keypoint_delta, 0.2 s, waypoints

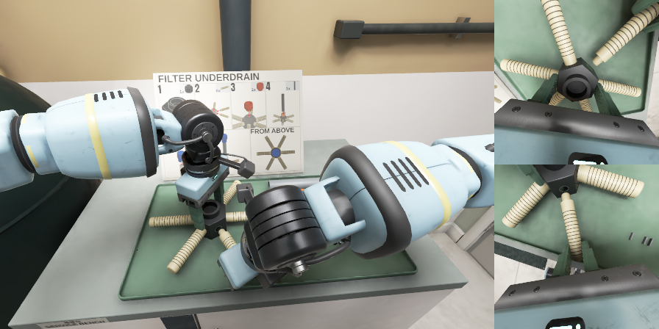R -3 392 216, -20 93 31, 82 -1 57, 21. L -82 376 332, 0 100 0, -43 0 -90, 68. Base. Head -6 37. Camera 430, 0 60 80, 100 0 0

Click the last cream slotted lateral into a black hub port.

R497503504506500505493500496 L500500500505500510495500490
